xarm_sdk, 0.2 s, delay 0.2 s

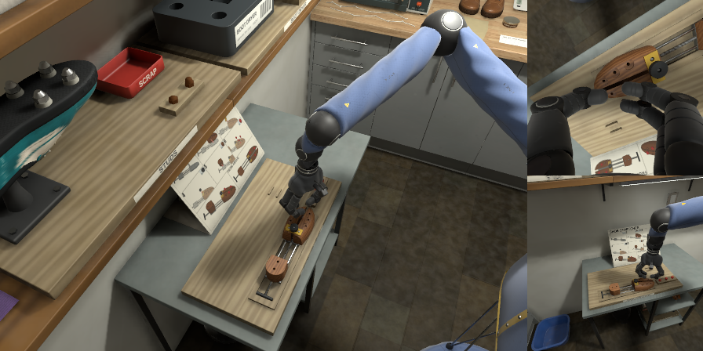R 776 -108 104, 1 2 -100, 55 84 2, 19, tips 0 -23 158, 15 19 159, -15 19 159. Base. Camera 536 659 1150, 29 -60 -74, -91 -41 -3
arm.set_servo_cartesian([776.2, -107.9, 103.9, 179.0, 0.0, 146.9])
arm.set_gripper_position(105)
arm.move_thumb(0.0, -22.5, 157.7)
arm.move_index(15.2, 18.9, 159.3)
arm.move_middle(-15.2, 18.8, 159.3)
base.move(0.0, 0.0, 0.0)

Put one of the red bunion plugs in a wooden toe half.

arm.set_servo_cartesian([776.0, -172.8, 90.7, 179.2, 0.1, 108.7])
arm.set_gripper_position(103)
arm.move_thumb(0.0, -20.6, 158.4)
arm.move_index(15.2, 20.0, 159.9)
arm.move_middle(-15.2, 20.0, 159.9)
base.move(-0.1, 0.1, 0.0)
